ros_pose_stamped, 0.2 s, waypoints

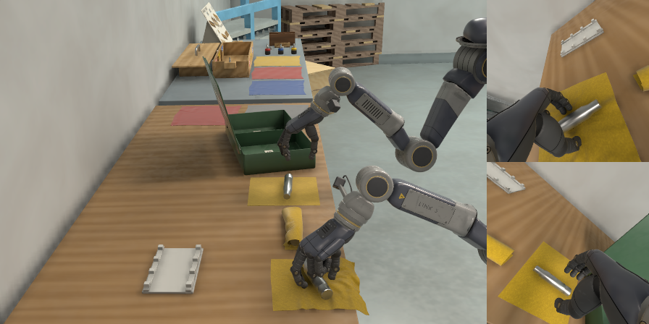R 575 -116 952, -1 0 -100, 100 0 -1, 50, tips 15 14 124, 21 79 126, 4 79 125, -12 80 122, -28 81 109. L 552 344 858, 0 0 -100, -94 -34 0, 50, tips 15 -14 124, 24 -80 126, 6 -79 125, -10 -41 66, -21 -39 59. Base. Camera 621 1350 1542, 7 -92 -38, -100 -6 -4
right_pose: {position: {x: 0.5749, y: -0.1160, z: 0.9517}, orientation: {x: -0.708, y: -0.707, z: 0.002, w: 0.002}}
right_gripper: {position: 0.0499}
right_thumb: {thumb_x: 0.0153, thumb_y: 0.0145, thumb_z: 0.1243}
right_index: {index_x: 0.0212, index_y: 0.0793, index_z: 0.1258}
right_middle: {middle_x: 0.0039, middle_y: 0.0793, middle_z: 0.1254}
right_ring: {ring_x: -0.0121, ring_y: 0.0795, ring_z: 0.1217}
right_little: {little_x: -0.0278, little_y: 0.0814, little_z: 0.1094}
left_pose: {position: {x: 0.5516, y: 0.3439, z: 0.8575}, orientation: {x: -0.818, y: 0.575, z: 0.000, w: 0.000}}
left_gripper: {position: 0.0504}
left_thumb: {thumb_x: 0.0152, thumb_y: -0.0140, thumb_z: 0.1243}
left_index: {index_x: 0.0235, index_y: -0.0795, index_z: 0.1256}
left_middle: {middle_x: 0.0063, middle_y: -0.0794, middle_z: 0.1254}
left_ring: {ring_x: -0.0098, ring_y: -0.0406, ring_z: 0.0659}
left_little: {little_x: -0.0210, little_y: -0.0391, little_z: 0.0592}
base: {forward: 0.0000, left: 0.0000, turn_left: 0.000}

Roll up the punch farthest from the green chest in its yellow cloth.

right_pose: {position: {x: 0.5748, y: -0.1161, z: 0.9518}, orientation: {x: -0.708, y: -0.707, z: 0.001, w: 0.002}}
right_gripper: {position: 0.0500}
right_thumb: {thumb_x: 0.0154, thumb_y: 0.0148, thumb_z: 0.1243}
right_index: {index_x: 0.0211, index_y: 0.0794, index_z: 0.1257}
right_middle: {middle_x: 0.0040, middle_y: 0.0789, middle_z: 0.1254}
right_ring: {ring_x: -0.0121, ring_y: 0.0797, ring_z: 0.1217}
right_little: {little_x: -0.0269, little_y: 0.0814, little_z: 0.1092}
left_pose: {position: {x: 0.5518, y: 0.3443, z: 0.8563}, orientation: {x: -0.818, y: 0.575, z: 0.000, w: 0.001}}
left_gripper: {position: 0.0503}
left_thumb: {thumb_x: 0.0156, thumb_y: -0.0146, thumb_z: 0.1249}
left_index: {index_x: 0.0234, index_y: -0.0792, index_z: 0.1256}
left_middle: {middle_x: 0.0063, middle_y: -0.0789, middle_z: 0.1256}
left_ring: {ring_x: -0.0099, ring_y: -0.0398, ring_z: 0.0657}
left_little: {little_x: -0.0208, little_y: -0.0390, little_z: 0.0592}
base: {forward: 0.0001, left: 0.0000, turn_left: 0.000}
